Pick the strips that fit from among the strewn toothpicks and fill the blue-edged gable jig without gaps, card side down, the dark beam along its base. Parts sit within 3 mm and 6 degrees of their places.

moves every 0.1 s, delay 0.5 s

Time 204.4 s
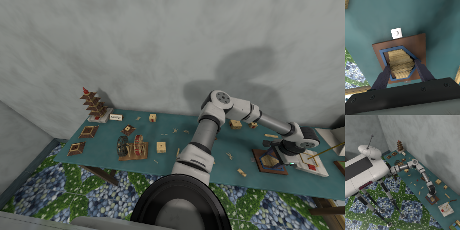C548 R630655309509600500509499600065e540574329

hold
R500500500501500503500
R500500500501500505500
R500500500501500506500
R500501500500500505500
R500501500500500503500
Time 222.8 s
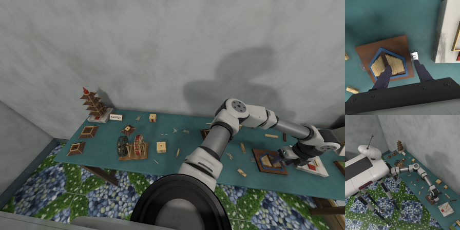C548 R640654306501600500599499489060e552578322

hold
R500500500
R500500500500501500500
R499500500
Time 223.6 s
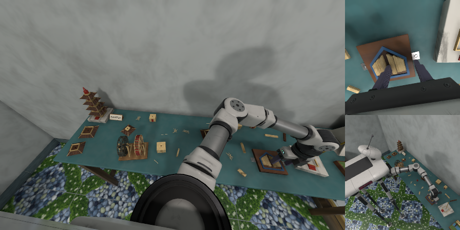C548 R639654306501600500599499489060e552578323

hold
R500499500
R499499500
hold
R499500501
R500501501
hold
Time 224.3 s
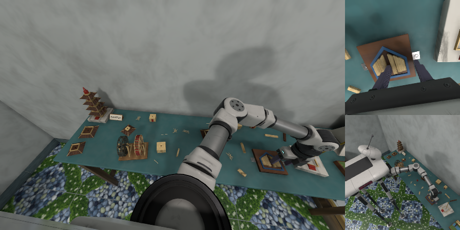C548 R639654306501600500599499489060e551577323

R500502500
R500502500
R500502500
R500500500
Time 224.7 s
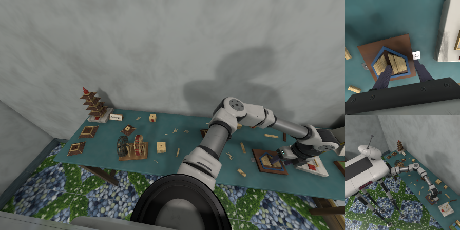C548 R638654306501600500599499489060e551577323

hold
hold
hold
hold
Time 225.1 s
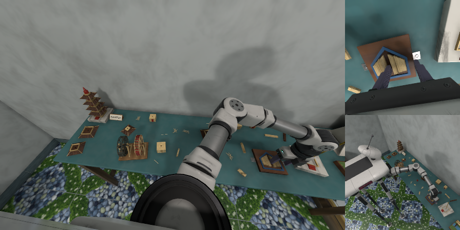C548 R638654306501600500599499489060e551578323

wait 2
R499501500500499500500
R499502500
R499502500
R498502500
hold
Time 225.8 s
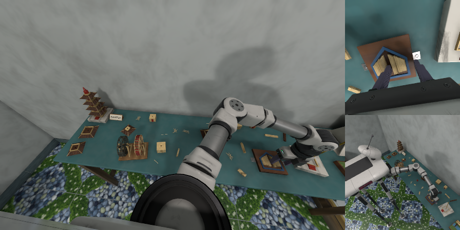C548 R638654306501600500599499489060e551578323

hold
R498502500
hold
hold
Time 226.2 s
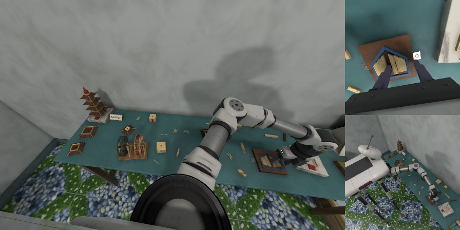C548 R638654306501600500599499489060e551578323

R498502501
hold
hold
hold
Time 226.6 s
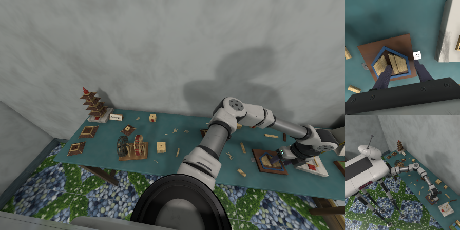C548 R638654306501600500599499489060e551577323

hold
R499501501
R500500501
hold
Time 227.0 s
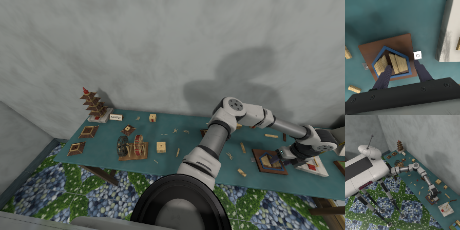C548 R637654306501600500599499489060e550577323

R501499500
R502499500
hold
R501501500
R501502500
R501503500
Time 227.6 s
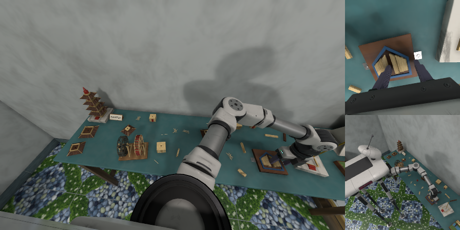C548 R637654306500600500599500489060e550577323

R500503500
hold
R499504500
hold
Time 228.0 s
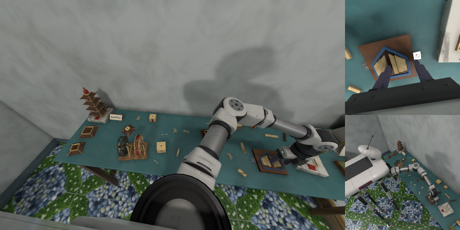C548 R638654306501600500599499489060e551578323

R500500500
hold
hold
hold
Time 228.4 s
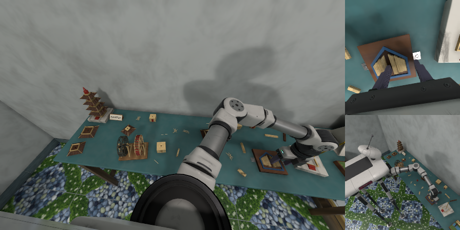C548 R638654306500600500599500489060e551578323

hold
hold
R500499500
R500498500500501499500
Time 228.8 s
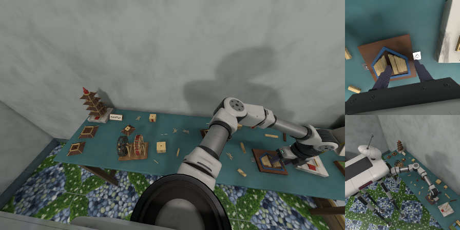C548 R638654306500600500599500489060e551577323

R503498499
R505499499500500500500
R505501499
R502502499
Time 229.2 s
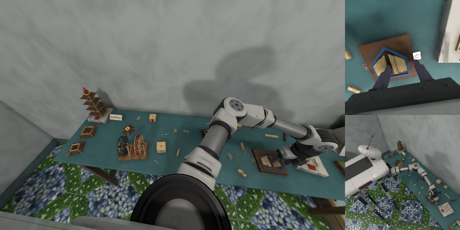C548 R638654306500600500599500489060e551577323

hold
R500501500
hold
hold
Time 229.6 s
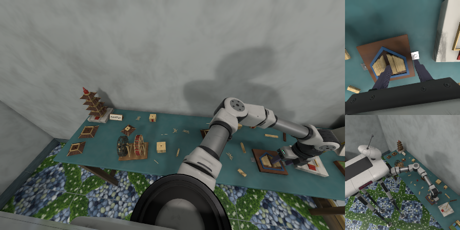C548 R640654306501600500599499489060e552578322

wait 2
R500501500
R500502500
R501502500
hold
R502502500
hold
R502501500
R502502499
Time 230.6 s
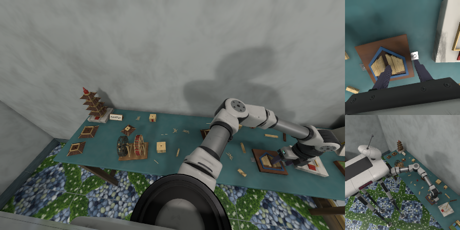C548 R640654305501600500599499489060e552578322

R502502499
R502501499
hold
hold
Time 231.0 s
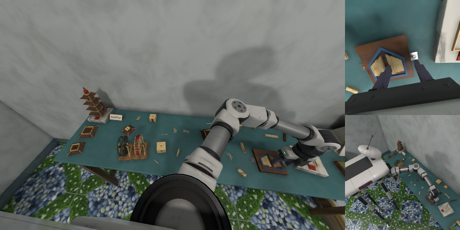C548 R640654305500600500599500489060e553578322

hold
hold
R501499500500500500518
R501497500
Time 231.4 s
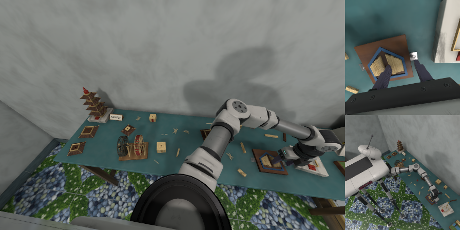C548 R641654305500600500599500489060e553578321

R500493500
R498491501
R492491504
R484493508
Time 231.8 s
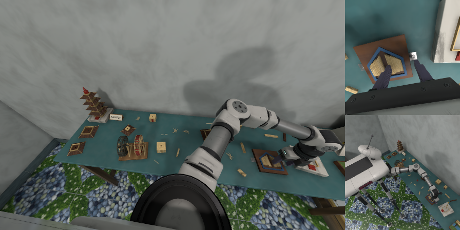C548 R641654305500600500599500489060e554578321

R481496510
R482498509
R488500506
hold
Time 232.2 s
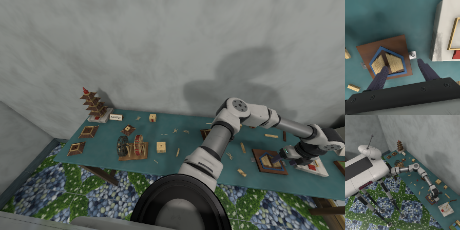C548 R640651306501600500599499489078e552576322

hold
hold
hold
hold
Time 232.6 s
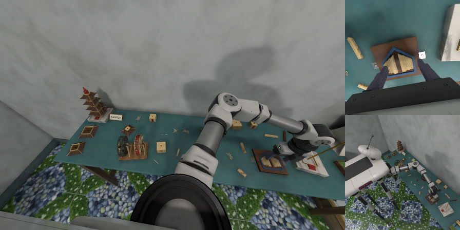C548 R633650309501600500599499489078e545574326

hold
R498489502500496500500
R495479504500490500500
R487479510500479499500
R481486514500469500500
R476493518500462500500
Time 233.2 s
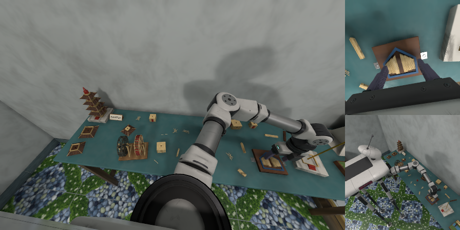C548 R632650309500600500599500489078e545575327

R475497518501459500500
R474500519501458500500
R474500519500458500500
R474500519500458500500
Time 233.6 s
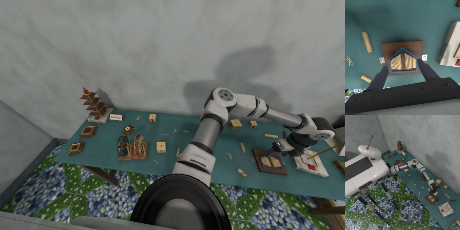C548 R627643313501600500598499517078e539570329

R474501518500458500500
R476504517500460500500
R479508515500465501500
R485514511500476501500
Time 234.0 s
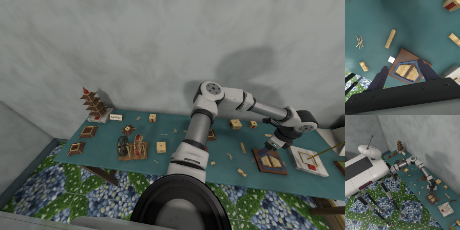C548 R617642321501600501571499571078e528566333

R491517506500486500500
R497512502
R499505500
hold
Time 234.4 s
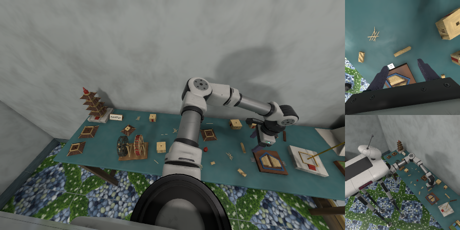C548 R607643328500600501521499598078e519564335

R500500500500500500500
hold
hold
hold
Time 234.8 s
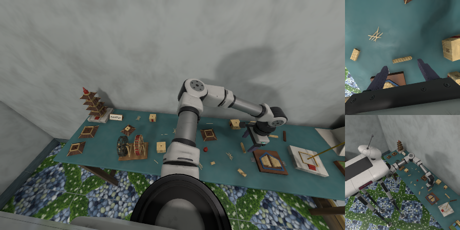C548 R604648330500600501508499600078e517566336

R500511500
R500521500
R500525500
R501521501
R500513500
R500504500
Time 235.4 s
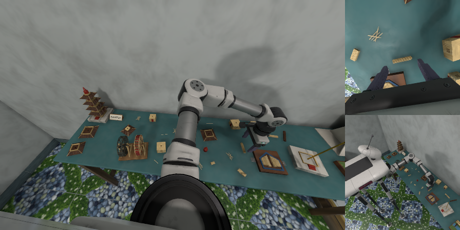C548 R604650330500600501508499600078e517567336

hold
hold
R500501500
R500503500
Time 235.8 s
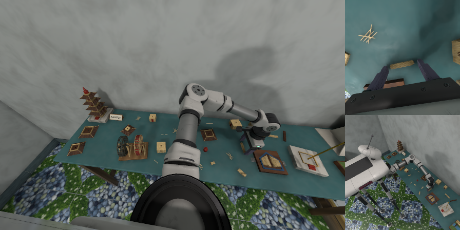C548 R604658330500600501508499600078e519572336

R500504500
R500504501
R500504500
R500500500
hold
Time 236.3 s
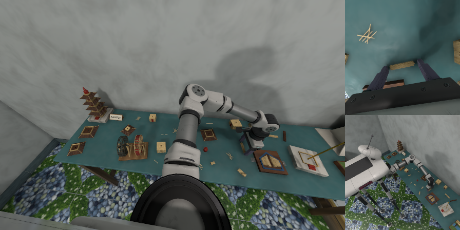C548 R604659330500600501508499600078e519572336

hold
hold
hold
hold
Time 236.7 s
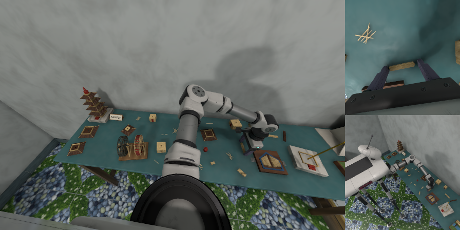C548 R604660330500600501508499600078e519573336

R500498500
R500496500
hold
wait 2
R499500500500499500500
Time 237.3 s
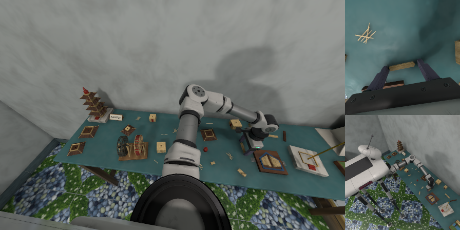C548 R604659330500600501508499600078e519572336

R498500500
R498500501
hold
R500500500
hold
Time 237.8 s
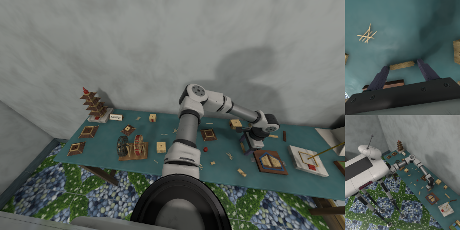C548 R604659330500600501508499600078e519572336

hold
R500500500500500500485
hold
hold
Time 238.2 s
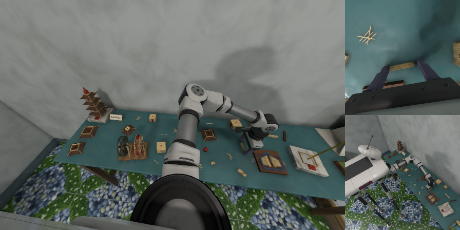C548 R604659330500600501507499600078e518572336

hold
R500500500500500500496
hold
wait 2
R500490500
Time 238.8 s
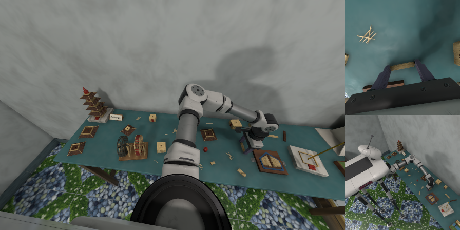C548 R604659330500600501507499600065e518572336

R501479499
R505467496
R511462491
R524469481500501500500
R536482471500502501500
R543493464500502501500
R543501465500502500500
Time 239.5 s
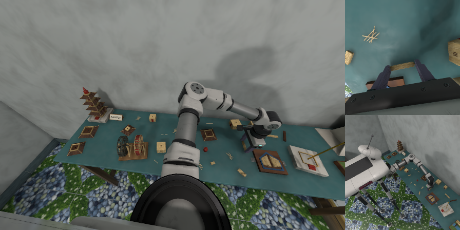C548 R604651329500600501507499600065e518568336

R536513471
R526523479500501499500
R514525489
R505519496
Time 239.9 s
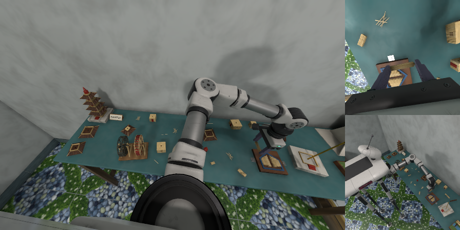C548 R618641318499600501509499600065e531564332

R501511499
R500504500
hold
hold
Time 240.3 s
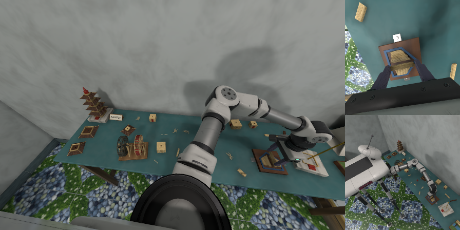C548 R629649309500600501511499599065e544570327

R500500500
hold
hold
hold
R499501499
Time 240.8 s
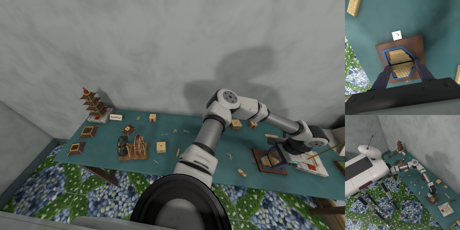C548 R630652309500600501511499599065e544571327

R499502499
R500502500
R500502501
R500502500
R500502500
R500502500
R500502500
R500503500
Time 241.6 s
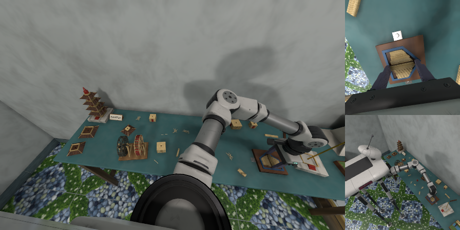C548 R630653309500600501511499599065e544572327

R500504499
R500504499
hold
hold
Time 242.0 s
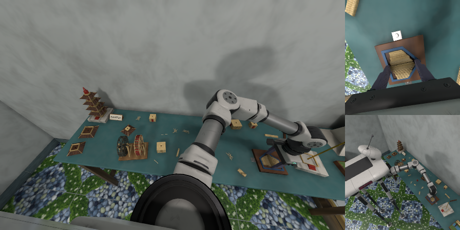C548 R630653309500600501511499599065e544572327

hold
hold
R500500500500501500514
R500500500500501500513
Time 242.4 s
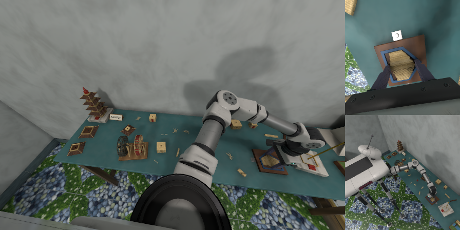C548 R630655309500600501511499599065e544573327

hold
hold
hold
hold
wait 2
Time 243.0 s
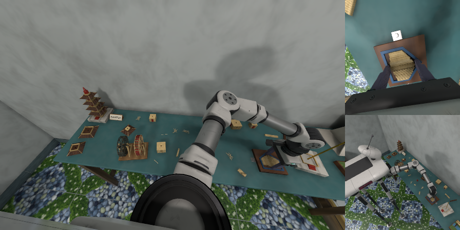C548 R630655309500600501512499599068e544573327

R500488500500500500519
R500475502
R499462511500502500500
R497459524500506500500
R495470541500510500500
R494487555500514500500
